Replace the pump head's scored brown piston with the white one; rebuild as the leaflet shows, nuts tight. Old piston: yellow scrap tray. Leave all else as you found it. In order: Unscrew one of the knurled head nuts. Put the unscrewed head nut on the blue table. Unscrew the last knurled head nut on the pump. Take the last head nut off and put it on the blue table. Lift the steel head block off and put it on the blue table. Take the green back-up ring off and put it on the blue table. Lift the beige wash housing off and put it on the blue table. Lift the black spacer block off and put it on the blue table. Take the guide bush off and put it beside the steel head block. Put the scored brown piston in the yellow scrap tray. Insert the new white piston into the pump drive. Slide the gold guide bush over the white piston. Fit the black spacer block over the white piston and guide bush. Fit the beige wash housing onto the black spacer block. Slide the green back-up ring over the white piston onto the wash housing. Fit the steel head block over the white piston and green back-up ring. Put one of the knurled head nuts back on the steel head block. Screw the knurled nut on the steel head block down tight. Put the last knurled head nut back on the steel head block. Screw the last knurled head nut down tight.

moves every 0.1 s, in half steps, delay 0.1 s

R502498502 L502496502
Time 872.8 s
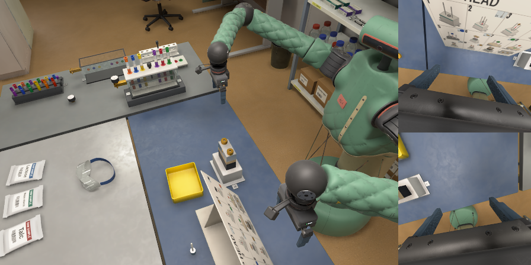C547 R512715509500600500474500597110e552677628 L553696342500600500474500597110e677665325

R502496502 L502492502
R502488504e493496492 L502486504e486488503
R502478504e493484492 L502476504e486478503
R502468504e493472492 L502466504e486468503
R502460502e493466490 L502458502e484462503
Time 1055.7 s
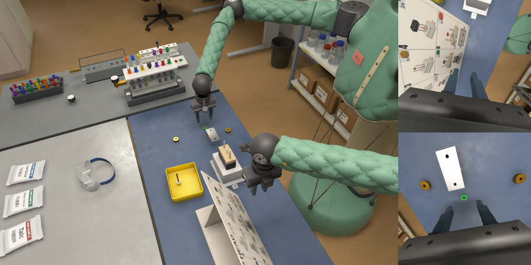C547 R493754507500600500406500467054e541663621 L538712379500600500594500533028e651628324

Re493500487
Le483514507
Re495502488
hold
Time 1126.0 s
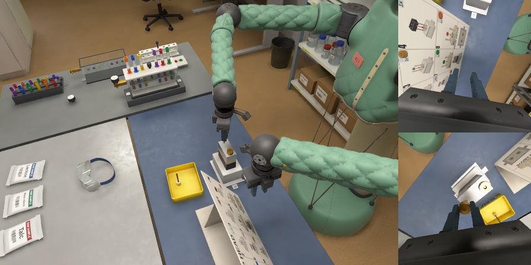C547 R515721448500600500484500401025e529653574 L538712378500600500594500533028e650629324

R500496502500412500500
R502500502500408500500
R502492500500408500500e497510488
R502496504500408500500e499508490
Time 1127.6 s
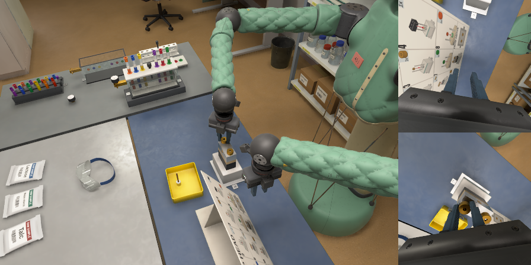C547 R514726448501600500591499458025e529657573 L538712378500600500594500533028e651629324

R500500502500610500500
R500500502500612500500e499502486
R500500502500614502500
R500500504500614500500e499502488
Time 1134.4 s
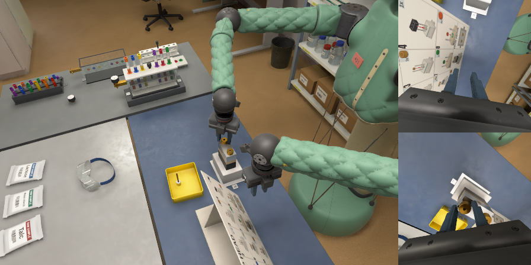C547 R514726448500600500591500459033e529657573 L538712378500600500594500533028e651629324

hold
R502496502500500500488
hold
hold
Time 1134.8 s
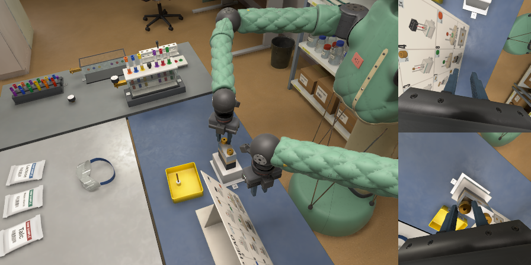C547 R514726448500600500591500460027e529657573 L538712378500600500594500533028e651630324

hold
R502498504500508500500
R502498502500544500496
R502498502500584500500
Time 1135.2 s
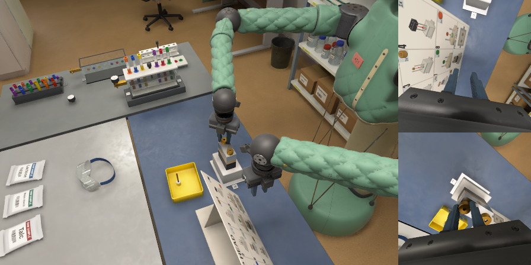C547 R514726448500600500591500458025e529657573 L538712378500600500594500533028e651630324

R502498502500608500500e499506488
R502498502500606500500
R502498502500584500500
R502498502500556500500
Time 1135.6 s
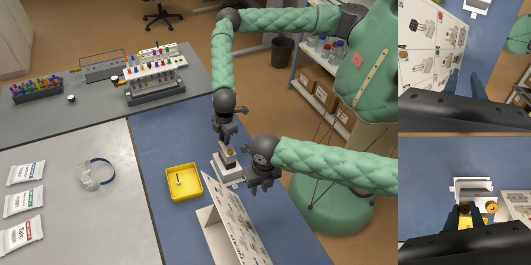C547 R514726448500600500545500411025e529657573 L538712378500600500594500533028e651629324

R502498502500540500500e499504488
R502498502500538500500
R502498502500538500500
R502498502500542500500
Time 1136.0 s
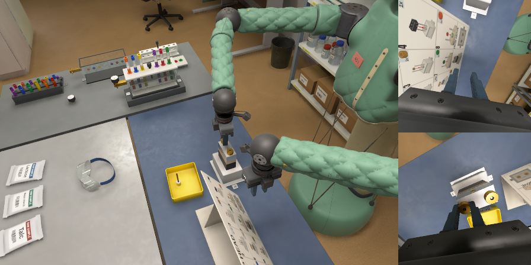C547 R514726448500600500508500400025e529657573 L538712378500600500594500533028e651629324

R502498502500566500500e499504488
R502498502500594500500
R502498502500610500500e499504486
R502498502500610500500
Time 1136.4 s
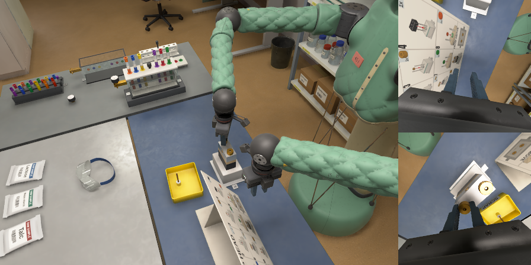C547 R514726448500600500466500406025e529656573 L538712378500600500594500533028e651629324

R502498502500614500500e499502486
R502498502500614500500 Le484510505
R502498502500612500500e499500486
R502498502500612500500 Le486510505
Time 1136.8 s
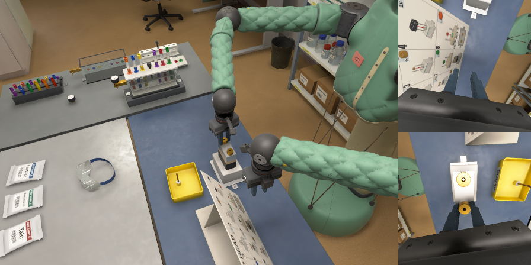C547 R514726448500600500409500458025e529656573 L538712378500600500594500533028e650629324

R500498502500612500500e499500486
R500498502500614500500
R500498502500614500500e499502484
R500498502500612500500
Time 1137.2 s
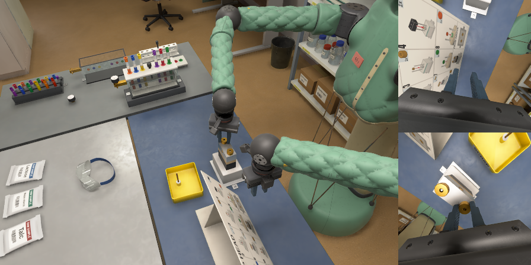C547 R514726448500600500410500545025e529654573 L538712378500600500594500533028e651629324

R500498502500614500500e499502488
R500498502500614500500 Le484506505
R500498502500616500500e499498488
R500498504500612500500 Le488512503
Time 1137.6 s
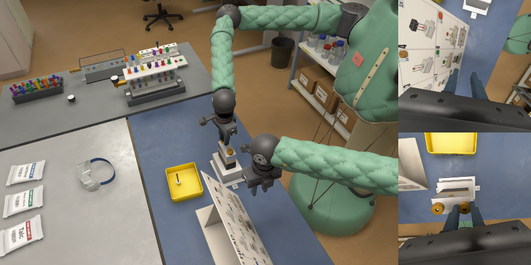C547 R514726448500600500461500592025e529653573 L538712378500600500594500533028e650629324

R500498504500612500500e499498488
R500498504500614500500
R500498504500614500500e499498486
R502498504500614500500
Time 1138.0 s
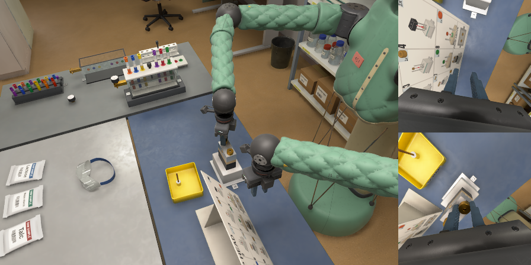C547 R514726448500600500538500592025e529652573 L538712378500600500594500533028e650629324

R502498504500616500500e501498486
R502498504500608500500
R502498504500566500500
R502498504500528500500
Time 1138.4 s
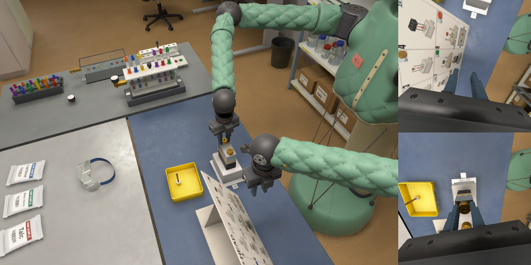C547 R514726448500600500595500532025e529650572 L538712378500600500594500533028e651630324

hold
hold
R502498504500500500510
R502498504500500500508
hold
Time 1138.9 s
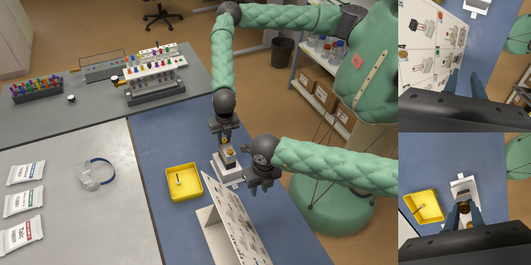C547 R514726448500600500596500527025e529650572 L538712378500600500594500533028e651630324

hold
R500496502500492500500
R500496502500456500500
R502496502500414500500e497512488
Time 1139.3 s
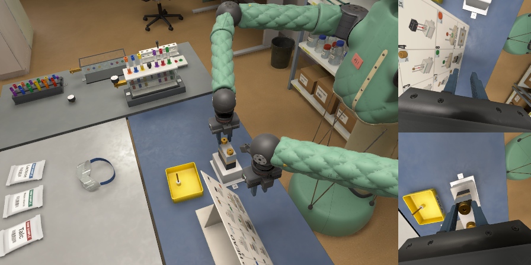C547 R514727448500600500596500528033e529650572 L538712378500600500594500533028e651630324

R502498502500392500500
R502496502500386502500
R502500504500386500500e499520488
R502496502500388500500 Le484508505
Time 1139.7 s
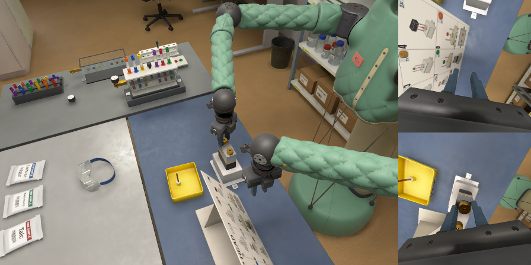C547 R514727448500600500557500582033e529652573 L538712378500600500594500533028e651629324

R500496502500390500500
R500492500500386500500
R502500504500388500500e497522490
R502498502500388500500
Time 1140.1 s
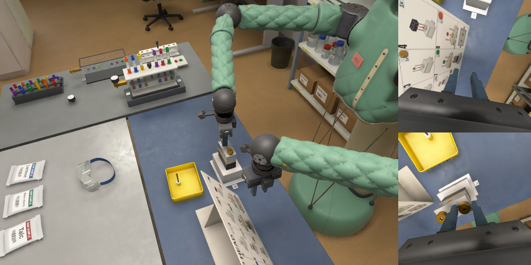C547 R514726448500600500481500598033e529653573 L538712378500600500594500533028e651629324

R502496504500388500500e499512490
R502498502500386500500
R500496502500388500500e499514488
R502494502500386500500
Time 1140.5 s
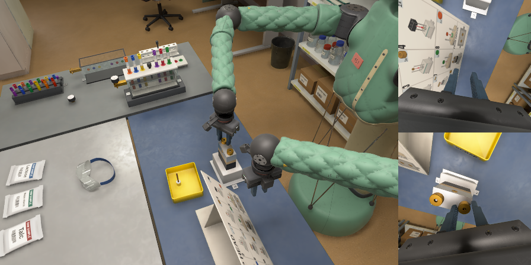C547 R514727448500600500417500556033e529654573 L538712378500600500594500533028e651630324

R502496504500388500500e499512488
R502498504500388500500 Le482500505
R500498502500388500500
R502496500500388500500
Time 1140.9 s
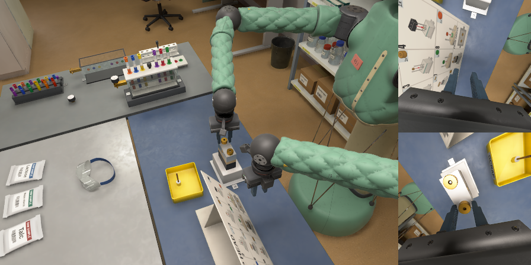C547 R514727448500600500402500479033e529655573 L538712378500600500594500533028e651631324

R502500502500388500500e499520488
R502496502500386500500 Le484504505
R502496504500386500500
R502494502500388500500
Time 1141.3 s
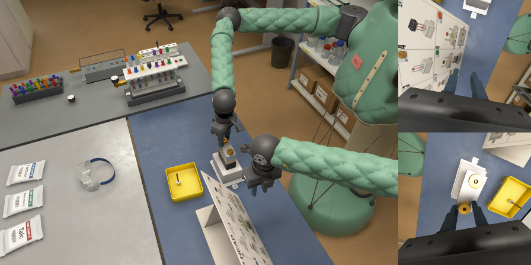C547 R514727448500600500447500415033e529656573 L538712378500600500594500533028e651631324

R502502504500388500500e499520490
R500498502500384500500 Le484506503
R500496502498384500500
R502494502498390500500
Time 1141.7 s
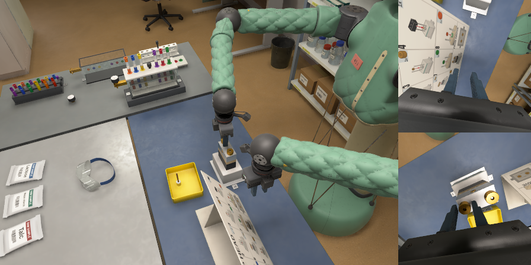C547 R514727448500600501525500403033e529657573 L538712378500600500594500533028e651631324

R504502504500388500500
R500494502500396500500e499512488
R500496502500430500500
hold
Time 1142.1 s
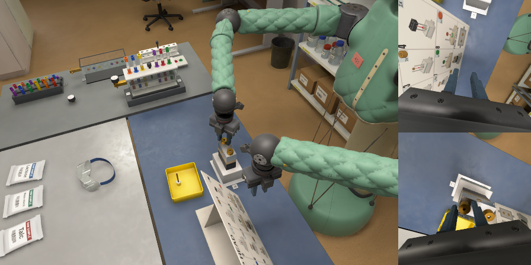C547 R514726448500600500586500448033e529658573 L538712378500600500594500533028e651630324

hold
R502496502500500500500
hold
hold
R502496504498500500488
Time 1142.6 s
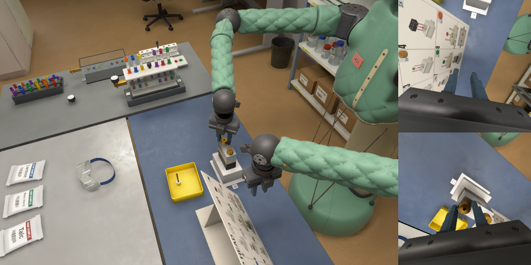C547 R514726448500600500591500459033e529658573 L538712378500600500594500533028e651630324

hold
hold
hold
R502498502500508500500
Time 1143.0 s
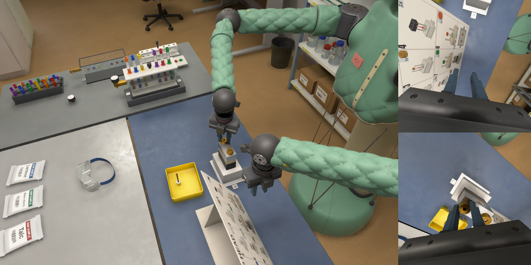C547 R514726448500600500591500459025e529658574 L538712378500600500594500533028e651630324

R500498502500544500500
R500498502500584500500e499504486
R500498502500606500500
R500498502500612500500e499502486
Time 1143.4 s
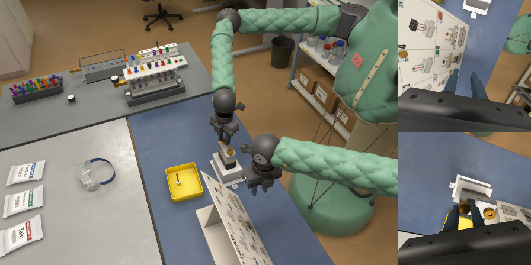C547 R514726448500600500569500428025e529658573 L538712378500600500594500533028e651630324

R500498502500616500500
R500498502500614500500e499502486
R500498504500614500500
R500498504500614500500e499502488
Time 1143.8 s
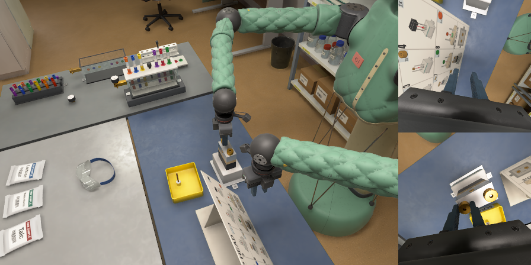C547 R514726448500600500496500400025e529657573 L538712378500600500594500533028e651629324

R500498504500614500500
R500498504500616500500e499502488
R500498504500616500500
R500498504500616500500e499504486
